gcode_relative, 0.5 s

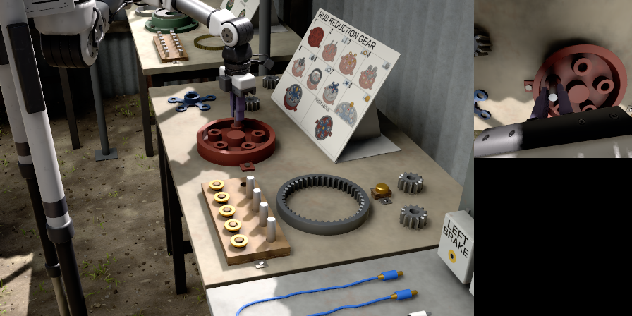R 631 -61 65, 0 0 -100, 0 -100 0, 17. Base. Camera -37 -1267 726, 42 76 -50, 87 -49 -1

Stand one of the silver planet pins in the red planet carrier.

G91 G1 X-0.3 Y0.1 Z6.7 A0.0 B0.0 C0.0 S31.0
